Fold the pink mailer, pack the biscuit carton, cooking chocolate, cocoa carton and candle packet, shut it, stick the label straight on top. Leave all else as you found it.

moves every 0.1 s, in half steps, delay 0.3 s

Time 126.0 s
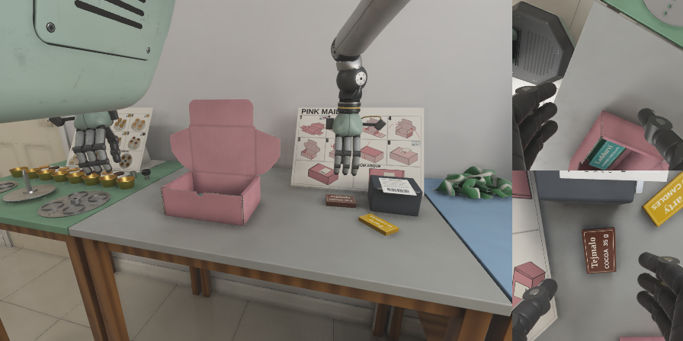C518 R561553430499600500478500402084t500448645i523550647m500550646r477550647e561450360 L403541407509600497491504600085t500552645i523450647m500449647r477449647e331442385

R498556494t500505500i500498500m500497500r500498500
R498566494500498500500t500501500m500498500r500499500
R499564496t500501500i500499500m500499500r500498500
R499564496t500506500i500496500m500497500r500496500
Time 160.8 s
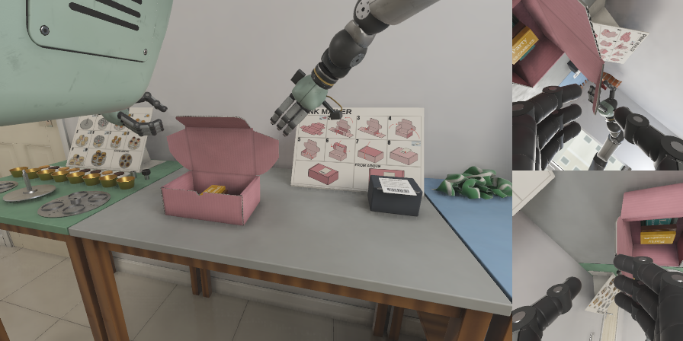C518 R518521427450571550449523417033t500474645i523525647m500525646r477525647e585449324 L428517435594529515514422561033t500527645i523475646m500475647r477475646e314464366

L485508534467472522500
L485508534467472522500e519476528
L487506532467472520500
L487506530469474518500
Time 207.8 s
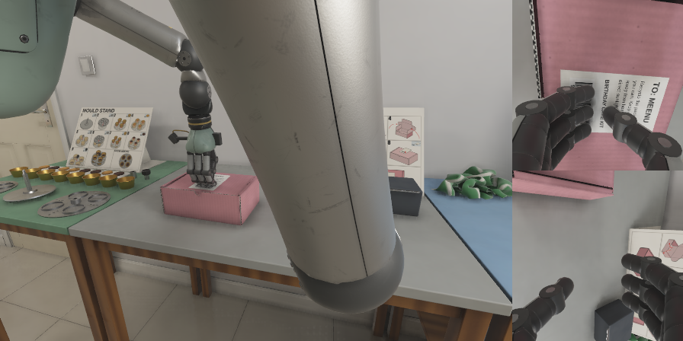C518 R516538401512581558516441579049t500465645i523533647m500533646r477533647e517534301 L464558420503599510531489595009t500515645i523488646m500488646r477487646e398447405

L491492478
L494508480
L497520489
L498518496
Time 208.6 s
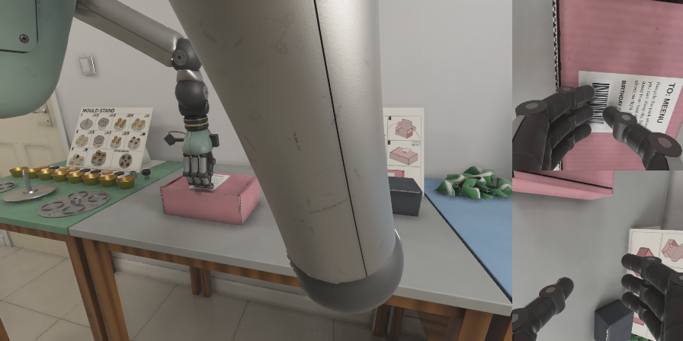C518 R516538401512581558516441579049t500465645i523533647m500533646r477533647e517534301 L462558416503599510531490595009t500515645i523488646m500488646r477487646e397447405

L452410513t500510500i500489500m500489500r500489500e441438499
L417432521t500512500i500489500m500489500r500489500e415450500
L396456529t500513500i500489500m500489500r500489500e402468499
L389470533t500512500i500490500m500490500r500490500e398478495
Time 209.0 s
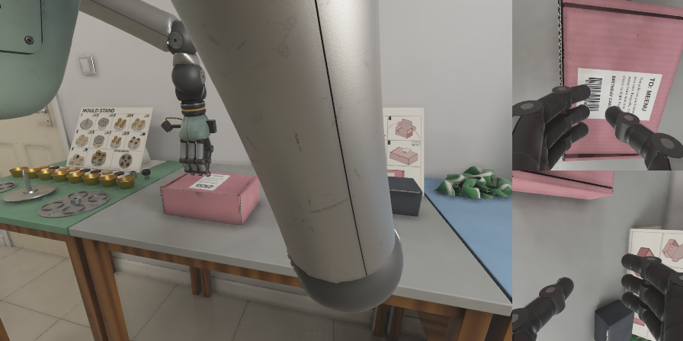C518 R517538402512581557516441579049t500465645i523533647m500533646r477533647e517534301 L458545418503599510531489595022t500520645i523480646m500480646r477480646e389438405

L389478533t500508500e398486489
L391476532e402488482
L391476529e404490476
L400478527e416494476
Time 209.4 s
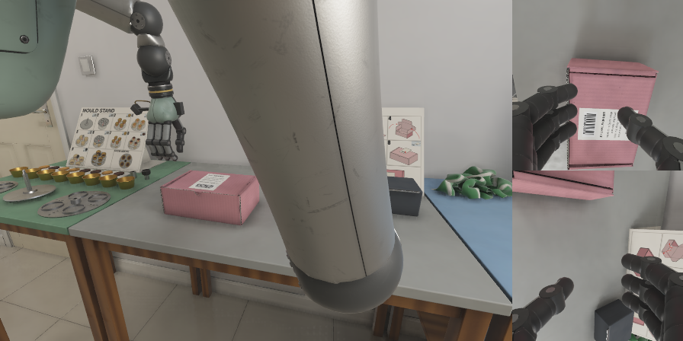C518 R516538401512581558516441579049t500465645i523533647m500533646r477533647e517534301 L437538424504599510530489595044t500532645i523469646m500470646r477469646e372433405

L437486518
L479494505
hold
hold
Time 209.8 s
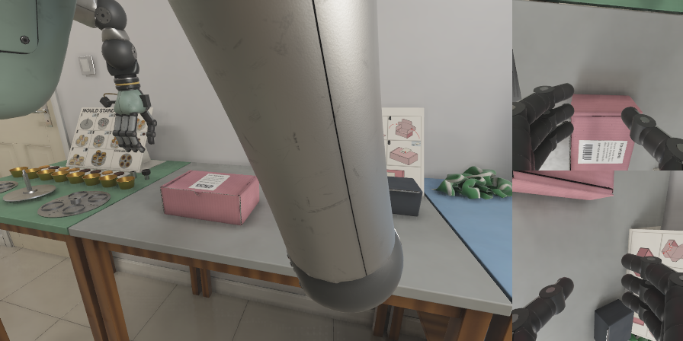C518 R516538401512581558516441579049t500465645i523533647m500533646r477533647e517534301 L415533430504599510530489595049t500534645i523467646m500467646r477467646e351430399

hold
hold
hold
hold
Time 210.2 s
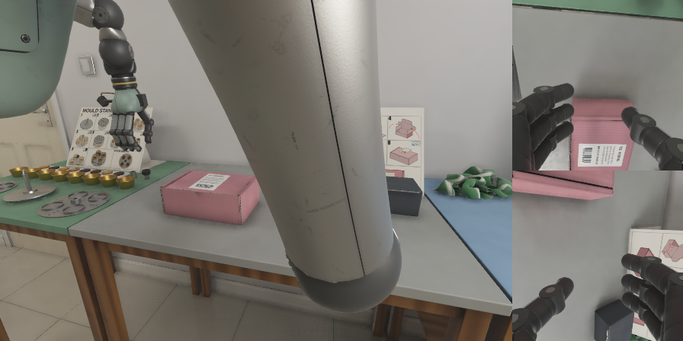C518 R516538402512581557516441579049t500465645i523533647m500533646r477533647e517534301 L414533431503599510530490595049t500534645i523467646m500467646r477467646e349430399

hold
hold
hold
hold
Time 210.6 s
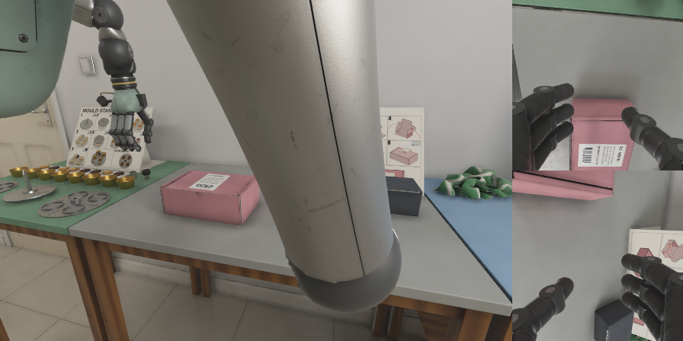C518 R516538401512581557516441579049t500465645i523533647m500533646r477533647e517534301 L414533431503599510530490595049t500534645i523467646m500467646r477467646e349430399

hold
hold
hold
hold
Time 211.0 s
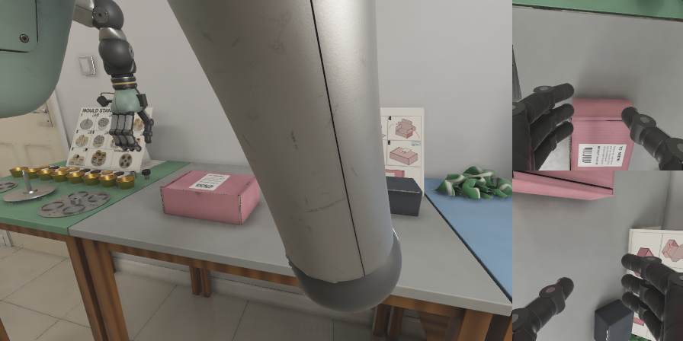C518 R516538401512581557516441579049t500465645i523533647m500533646r477533647e517534301 L414533431503599510530490595049t500534645i523467646m500467646r477467646e349430399

hold
hold
hold
hold
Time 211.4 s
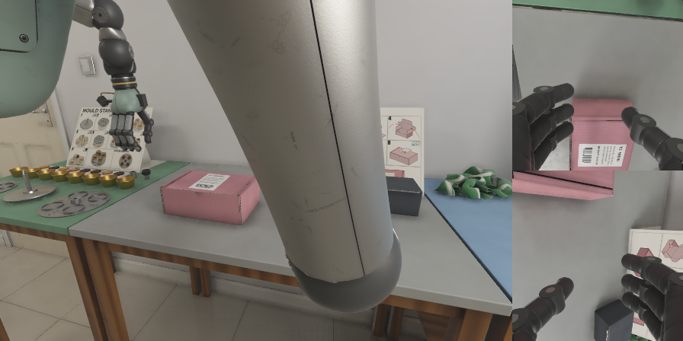C518 R516538401512581557516441579049t500465645i523533647m500533646r477533647e517534301 L414533431503599510530490595049t500534645i523467646m500467646r477467646e349430399

done
